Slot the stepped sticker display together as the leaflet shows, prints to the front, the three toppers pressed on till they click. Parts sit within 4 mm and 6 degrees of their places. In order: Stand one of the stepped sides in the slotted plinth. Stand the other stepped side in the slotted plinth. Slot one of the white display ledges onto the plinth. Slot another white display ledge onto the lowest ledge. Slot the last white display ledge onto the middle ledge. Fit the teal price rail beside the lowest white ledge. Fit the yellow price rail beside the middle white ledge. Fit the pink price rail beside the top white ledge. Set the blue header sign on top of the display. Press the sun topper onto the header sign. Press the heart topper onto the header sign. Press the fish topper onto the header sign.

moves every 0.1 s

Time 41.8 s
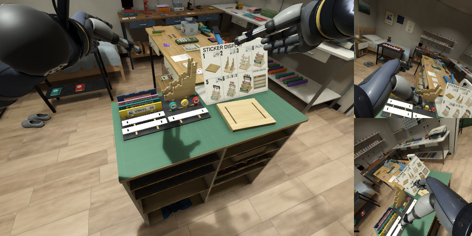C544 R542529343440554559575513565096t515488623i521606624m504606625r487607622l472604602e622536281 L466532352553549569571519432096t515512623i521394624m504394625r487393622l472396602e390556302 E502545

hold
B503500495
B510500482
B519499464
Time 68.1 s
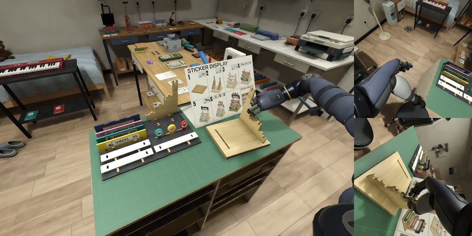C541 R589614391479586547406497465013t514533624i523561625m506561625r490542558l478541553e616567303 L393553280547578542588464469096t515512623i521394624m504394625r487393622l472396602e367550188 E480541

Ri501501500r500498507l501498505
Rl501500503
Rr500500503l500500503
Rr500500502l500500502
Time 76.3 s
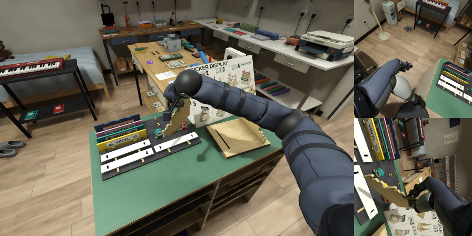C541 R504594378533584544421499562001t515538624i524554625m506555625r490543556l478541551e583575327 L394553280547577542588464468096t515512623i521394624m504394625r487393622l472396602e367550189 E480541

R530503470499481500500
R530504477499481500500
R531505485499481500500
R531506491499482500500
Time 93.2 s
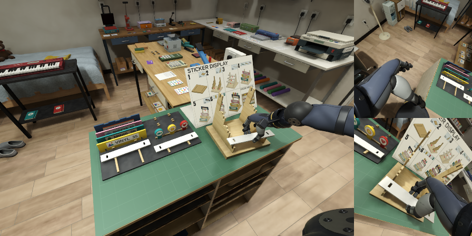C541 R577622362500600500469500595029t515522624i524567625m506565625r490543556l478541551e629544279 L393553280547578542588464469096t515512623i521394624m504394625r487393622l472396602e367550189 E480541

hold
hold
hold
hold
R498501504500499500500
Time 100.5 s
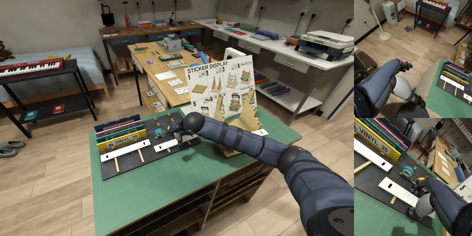C541 R499636368499600501458499591043t515517624i524576625m506576626r490541566l478539560e585599315 L393553280547578542588464469096t515512623i521394624m504394625r487393622l472396602e367550189 E480541

R501500500i500495500
Rt500505500i500495500m500494500
Rt500505500i500495500m500494500
Ri500495500m500494500
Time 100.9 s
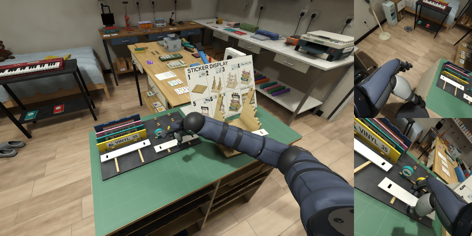C541 R499636368499600501458499591032t515523625i524570626m506570626r490541566l478539560e585599315 L393553280547578542588464469096t515512623i521394624m504394625r487393622l472396602e367550189 E480541

Rt500499500i500494500m500499500
Rt500504499i500498500m500498499
Rt500511498i500497499m500496498r500500498l501501498
Rt501517496i499496498m500493497r500500497
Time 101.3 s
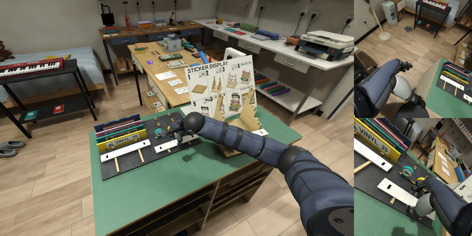C541 R499636368499600501458499591031t515522625i524568626m506568626r490541565l479539560e585599315 L394553280547578542588464469096t515512623i521394624m504394625r487393622l472396602e367550189 E480541

Ri499494498l501500497
Rt501516496i499493498m500492497r500500497l501500497
Rr500500497
Rl500500498
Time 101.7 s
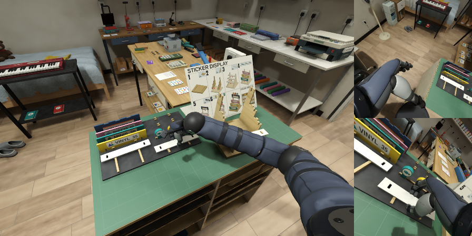C541 R499636368499600501458499591029t515524624i524568625m507568625r490541561l479539556e585599315 L393553280547578542588464469096t515512623i521394624m504394625r487393622l472396602e367550189 E480541

Rr500500497l500500498
hold
R500498500r500501497l500501498
R500488500
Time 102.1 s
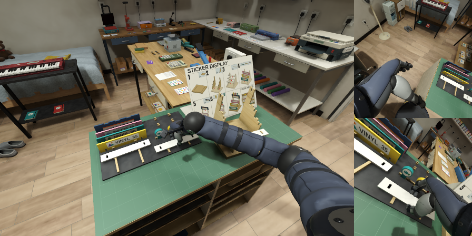C541 R499635368499600500458499591029t515524624i524568625m507568625r490541558l479540553e585599315 L393553280547578542588464469096t515512623i521394624m504394625r487393622l472396602e367550189 E480541

R501475499
R508463495500501499500t502515497r499501498l500501498e507483507
R516456490
R523453488500502500500
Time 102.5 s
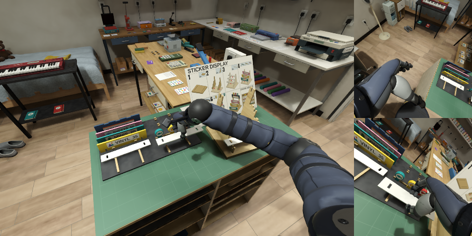C541 R504619365500600501459499591029t516524625i524568625m507568625r490542556l478541551e588593317 L394553280547577542588464468096t515512623i521394624m504394625r487393622l472396602e367550188 E480541

R528455487499503500500
R535461489499503500500
R541469493500502500500
R548481498500502500500
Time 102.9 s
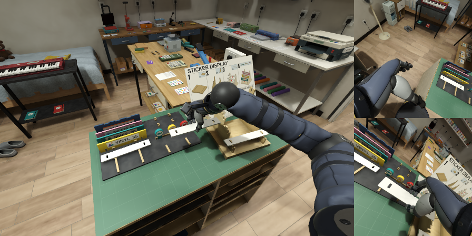C541 R520604361499600501463499593029t516524625i524568625m507568625r490542556l478541551e600583314 L394553280547577542588464468096t515512623i521394624m504394625r487393622l472396602e367550188 E480541

R552490503499502500500
R554496506
R554500507500502500500
R554501507500502499500
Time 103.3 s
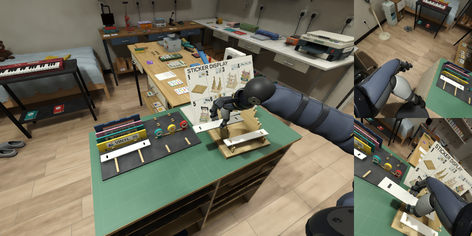C541 R543603363499600500465499594029t516524625i524568625m507568625r490542556l478541551e617572299 L393553280547577542588464468096t515512623i521394624m504394625r487393622l472396602e367550188 E480541

R553501506500502500500
R553501507500502500500
R552502508500502500500
R546509513
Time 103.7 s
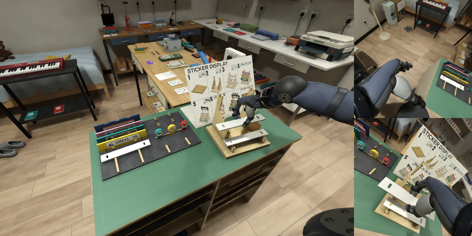C541 R566603367500600500468499595029t516524625i524568625m507568625r490542556l478541551e627552285 L393553280547577542588464468096t515512623i521394624m504394625r487393622l472396602e367550188 E480541

R538516518500501500500
R522519518
R507517515500501500500
R499512510
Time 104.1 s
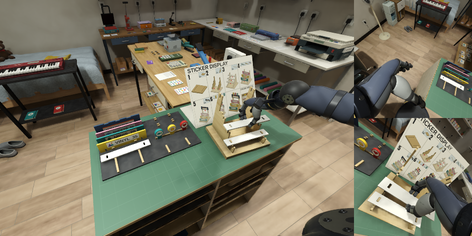C541 R573611373499600500469500595029t516524625i524568625m507568625r490542556l478541551e627552284 L393553280547578542588464469096t515512623i521394624m504394625r487393622l472396602e367550188 E480541

R498507505
hold
Rt500516496m499492498r500501500l500501500
hold
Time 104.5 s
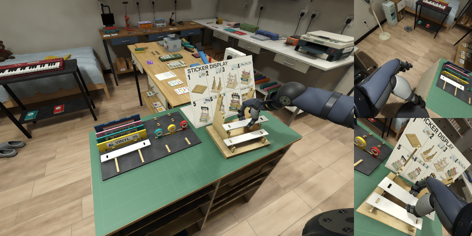C541 R573612374499600500469500595029t516524625i524568625m507568625r490542556l478542551e627554285 L394553280547577542588464469096t515512623i521394624m504394625r487393622l472396602e367550188 E480541

R500500501
hold
hold
hold
R498501504499499499500
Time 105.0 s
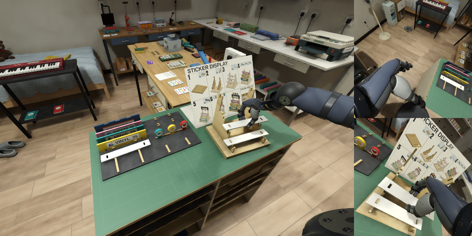C541 R573612374499600500469500595029t515524624i524568625m506568626r490543556l478542551e627554286 L393553280547578542588464469096t515512623i521394624m504394625r487393622l472396602e367550188 E480541

R496502508499499498500
R495503510499499497500
R496503509499499497500
R497503505
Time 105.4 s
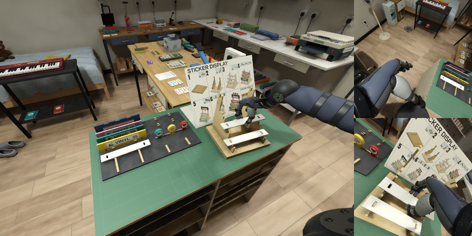C541 R572613378503600498467502595029t515524624i524568625m506568626r490543556l478542551e624562290 L393553280547578542588464469096t515512623i521394624m504394625r487393622l472396602e367550188 E480541

R499503501
R500503499500500500500
hold
R500503500
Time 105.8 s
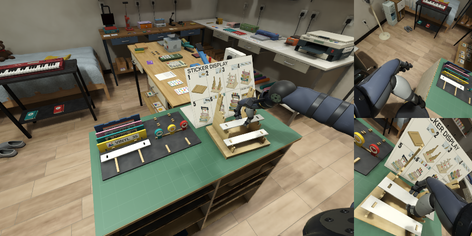C541 R571614378503600498467503594029t515524625i524568625m506568626r490543556l478542551e624563291 L393553280547578542588464469096t515512623i521394624m504394625r487393622l472396602e367550188 E480541

R500503500
hold
hold
hold
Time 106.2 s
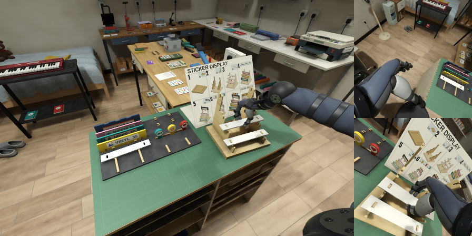C541 R571615378503600498467503594029t515524625i524568625m506568626r490543556l478542551e624563290 L393553280547578542588464469096t515512623i521394624m504394625r487393622l472396602e367550188 E480541

R500500500
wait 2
R500502500
R500504500t501512497i499495499m500494498
Rt500504499i500498499m500498499
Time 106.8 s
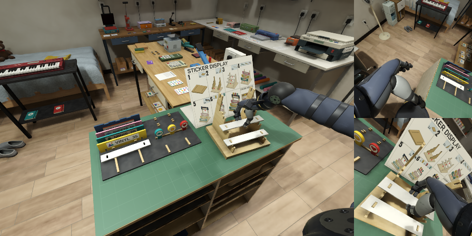C541 R571616378503600498467503594029t515524625i524568625m506568626r490543556l478542551e624563290 L393553280547578542588464469096t515512623i521394624m504394625r487393622l472396602e367550188 E480541

Rt500499500i500501500m500501500
Rt500498500i500502500m500502500
Rt500497500i500504500m500503500
Rt500496500i500505500m500504500
Rt500496500i500505500m500506500r500500503l501498503
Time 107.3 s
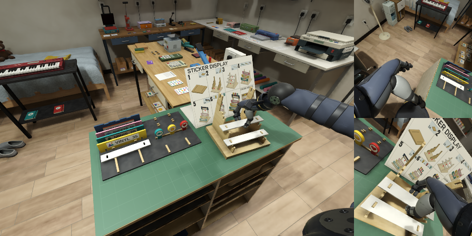C541 R571616378503600498467503594037t515520625i524572625m506571626r490543556l478542551e624563290 L393553280547578542588464469096t515512623i521394624m504394625r487393622l472396602e367550188 E480541

Rr500499504l500499503
Rt500499500r500498507l500499504
hold
Rr500500503l501498504
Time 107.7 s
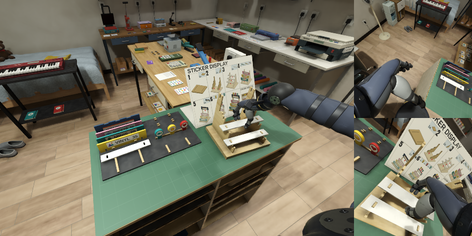C541 R571616378503600498467503594043t515517625i524575625m506576626r490541563l478541555e624563290 L393553280547578542588464469096t515512623i521394624m504394625r487393622l472396602e367550188 E480541

Rr500500502
Rr500500502l501499503
hold
Rr500500501
R500498500r500499501l500500501
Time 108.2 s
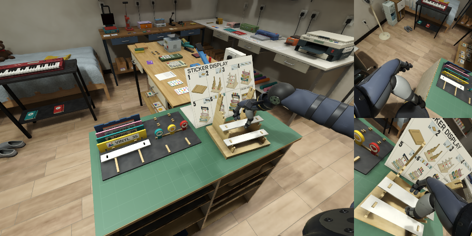C541 R571616378503600498467503594043t515517625i524575625m506576626r490541565l479539559e624563290 L393553280547578542588464469096t515512623i521394624m504394625r487393622l472396602e367550188 E480541

R500488499
R501476496
R504465488
R503460479
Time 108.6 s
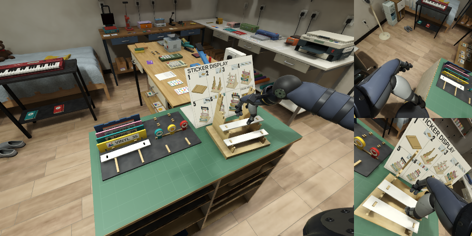C541 R572607376503600498467503594043t515517625i524575625m506576626r490540566l479539560e625559288 L393553280547578542588464469096t515512623i521394624m504394625r487393622l472396602e367550188 E480541

R491462476
R475472477499499500500
R460488484
R452501490500499501500e485534527
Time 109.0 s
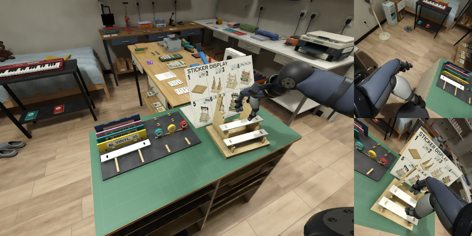C541 R563595367504600498467503594043t515517625i524575625m506576626r490540566l479539560e626557289 L393553280547577542588464468096t515512623i521394624m504394625r487393622l472396602e367550189 E480541

R448506493500498501500e480535532
R448506492e475534534
R448505491500499500500
R448506491500499500500
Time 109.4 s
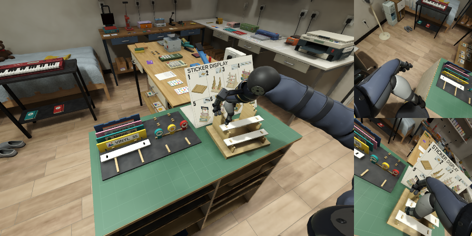C541 R540598363503600498465502594043t515517625i524575625m506576626r490540566l479539560e615572303 L393553280547578542588464469096t515512623i521394624m504394625r487393622l472396602e367550189 E480541

R448507491500499501500
R448507492500499501500
R448506492
R448506491501498500500
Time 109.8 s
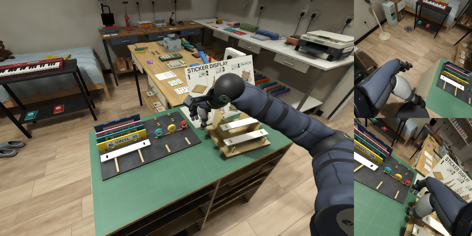C541 R517600360502600499464502593043t515517625i524575625m506576626r490540566l479539560e597582316 L393553280547578542588464469096t515512623i521394624m504394625r487393622l472396602e367550189 E480541

R448506491
R449506491500499501500
R449506491500499501500
R449507492
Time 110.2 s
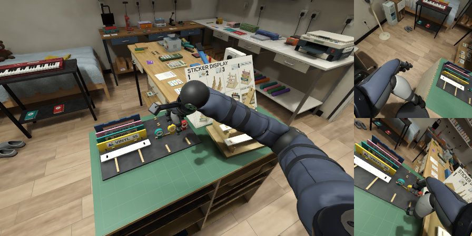C541 R495603356501600499462501592043t515517625i524575625m506576626r490540566l479539560e577588325 L394553280547578542588464469096t515512623i521394624m504394625r487393622l472396602e367550189 E480541

R448506492500498501500
R448506491e454502508
R448506491e453500506
R449506491501499501500e454500503
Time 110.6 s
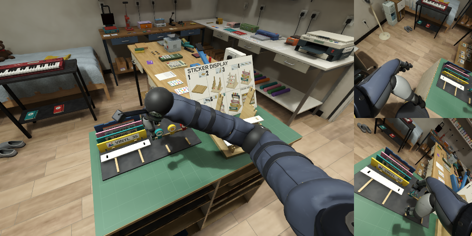C541 R472606353501600499460501592043t515517625i524575625m506576626r490540566l479539560e556590329 L394553280547578542588464469096t515512623i521394624m504394625r487393622l472396602e367550188 E480541

R451506491
R456506493501499501500
R469508495
R483511497500499500500
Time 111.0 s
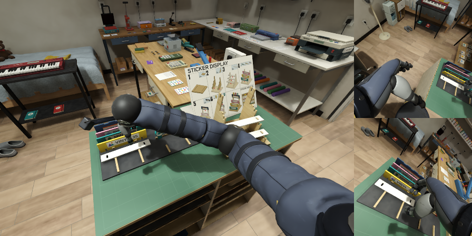C541 R454609350500600500459500591043t515517625i524575625m506576626r490540566l479539560e540590328 L394553280547578542588464469096t515512623i521394624m504394625r487393622l472396602e367550189 E480541

R494510499
R499506499
R501503500
hold
